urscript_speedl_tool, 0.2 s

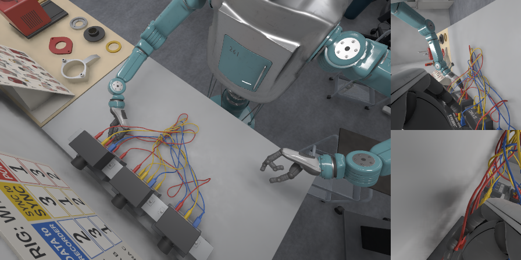R -333 780 264, -59 42 -69, 80 15 -58, 0, tips 13 38 123, 18 53 124, 6 43 69. L 253 580 86, -63 64 -44, 56 0 -83, 15, tips 15 -26 125, 15 -68 125, 6 -44 74. Base. Camera 809, 4 93 37, 100 -4 0

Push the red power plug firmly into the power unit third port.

speedl(in_tool([0.006, 0.000, -0.011, 0.01, 0.05, 0.03]), a=5) # right
rq_move(226) # right
set_thumb([0.001, -0.005, -0.001]) # right
set_index([-0.002, 0.022, -0.001]) # right
set_middle([0.000, 0.000, 0.000]) # right
speedl(in_tool([0.000, 0.000, 0.000, 0.00, 0.00, 0.00]), a=5) # left
rq_move(217) # left
set_thumb([0.000, 0.000, 0.000]) # left
set_index([0.000, 0.000, 0.000]) # left
set_middle([0.000, 0.000, 0.000]) # left
set_base([0.001, 0.001, 0.00])
